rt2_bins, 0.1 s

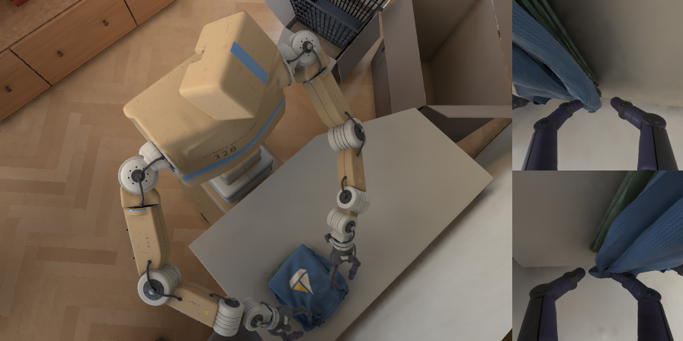R 637 -208 781, 63 37 -68, -32 92 21, 37, tips 0 -27 146, 0 27 146. L 622 -15 778, 63 -36 -68, 25 93 -26, 40, tips 0 28 146, 0 -28 147. Base. Camera 419 -195 1941, -22 17 -96, 65 76 -2

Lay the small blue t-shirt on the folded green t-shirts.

0 128 128 128 128 128 128 182 128 128 128 128 128 128 128 128 128 128 128 128 180 128 128 128 128 128 128 128 128 128
